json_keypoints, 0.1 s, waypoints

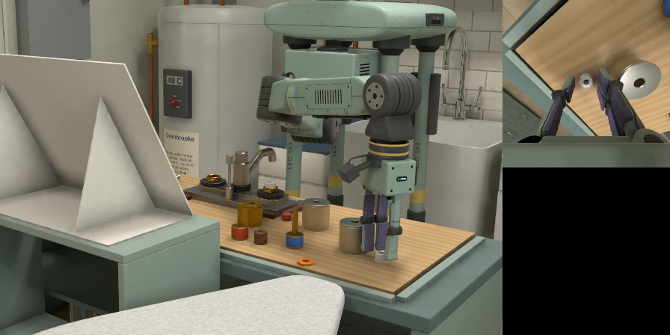R 722 431 42, 0 0 -100, -55 -84 0, 39. Camera 1732 893 412, -79 -57 -22, -59 81 2
{"arm": {"points": [722.9, 430.7, 162.1, 738.5, 455.0, 42.0, 706.5, 406.0, 42.2]}}

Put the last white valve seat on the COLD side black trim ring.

{"arm": {"points": [723.0, 430.4, 158.4, 738.6, 454.8, 38.4, 706.5, 405.8, 38.5]}}
